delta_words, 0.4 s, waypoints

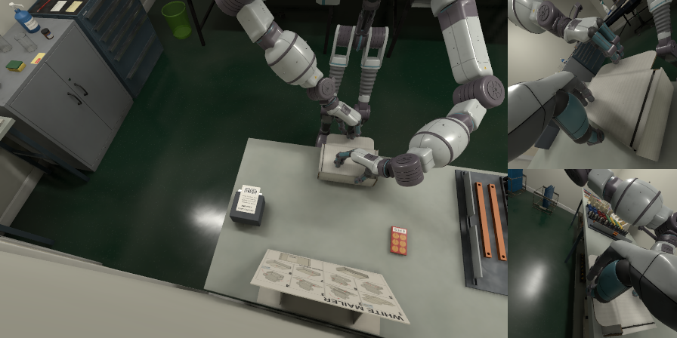R 290 1006 692, 9 99 -5, 82 -10 -56, 10, tips 21 43 153, 30 73 154, 6 73 154. L 269 1010 502, -33 95 0, 61 21 -77, 72, tips 21 -11 154, 30 -105 154, 6 -104 155. Base. Camera 1094, -10 88 47, 99 12 0

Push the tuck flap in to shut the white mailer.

R left 2 down 31 near 9 tipaway 0 open 1t500500501i500500500m500500500 L right 1 down 4 near 1 tipnear 1 close 2t500499500i501507500m500500500 B500500500
